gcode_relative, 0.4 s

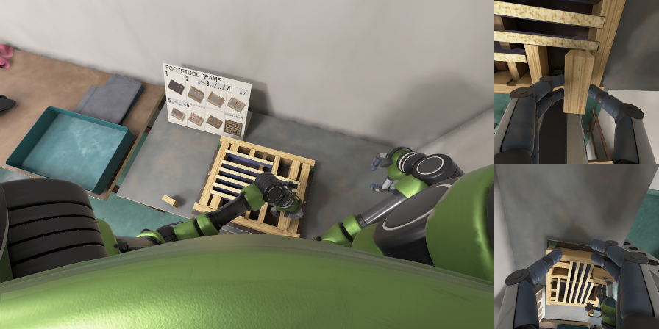R 301 -423 1113, 0 0 -100, -100 4 0, 42, tips 0 -31 145, 12 29 147, -12 29 147. L 206 -148 940, -13 -6 -99, -28 -96 9, 30, tips 0 24 145, 12 -23 147, -12 -23 147. Base. Head 0 69. Camera 87 -1 1778, 36 0 -93, 0 -100 0

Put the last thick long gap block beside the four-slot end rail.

T1 G91 G1 X0.0 Y0.0 Z0.0 A0.0 B0.0 C0.0 S42.8
T2 G91 G1 X3.1 Y-0.4 Z-2.1 A0.1 B-0.2 C0.0 S14.9
T2 M100 (thumb) 0.0 1.4 1.4
